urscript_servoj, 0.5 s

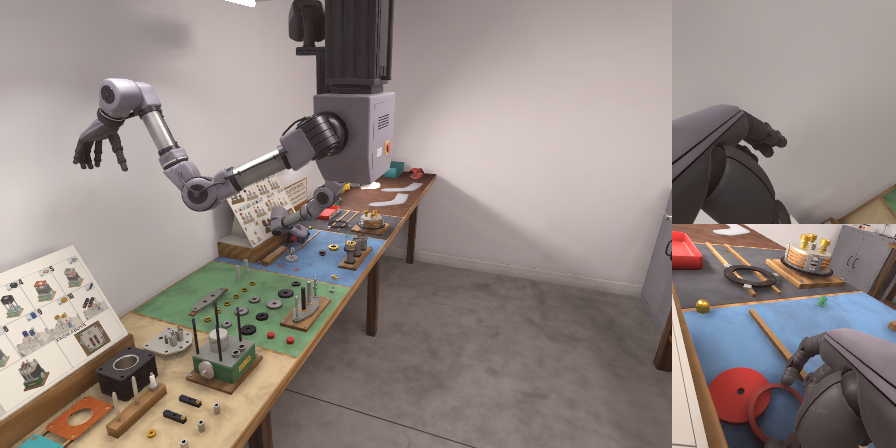R joints 23 3 36 -36 -80 159, 447 -437 823, 24 -29 -93, -77 -64 0, 31, tips 15 15 110, 24 78 112, 5 44 67, -12 41 60, -27 38 55. L joints 56 27 95 28 -114 3, 593 424 1370, 0 0 -100, -100 0 0, 96, tips 15 12 123, 26 -105 124, 5 -106 125, -16 -106 122, -40 -102 103. Torso joints 789. Base. Camera -426 1251 1618, 35 -87 -35, -93 -37 0
servoj([0.4063, 0.0521, 0.6304, -0.6327, -1.3997, 2.7816]) # right
rq_move(172) # right
set_thumb([0.015, 0.015, 0.110]) # right
set_index([0.024, 0.078, 0.112]) # right
set_middle([0.005, 0.044, 0.067]) # right
set_ring([-0.012, 0.041, 0.060]) # right
set_little([-0.027, 0.038, 0.055]) # right
servoj([0.9830, 0.4628, 1.6660, 0.4800, -1.9924, 0.0466]) # left
rq_move(0) # left
set_thumb([0.015, 0.012, 0.123]) # left
set_index([0.026, -0.105, 0.124]) # left
set_middle([0.005, -0.106, 0.125]) # left
set_ring([-0.016, -0.106, 0.122]) # left
set_little([-0.040, -0.102, 0.103]) # left
set_torso([0.789])
set_base([0.000, 0.000, 0.0000])

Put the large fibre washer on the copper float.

servoj([0.1066, 0.0694, 1.2134, -0.5993, -1.6347, 2.6211]) # right
rq_move(212) # right
set_thumb([0.016, 0.018, 0.109]) # right
set_index([0.024, 0.075, 0.111]) # right
set_middle([0.005, 0.044, 0.066]) # right
set_ring([-0.011, 0.041, 0.059]) # right
set_little([-0.027, 0.039, 0.054]) # right
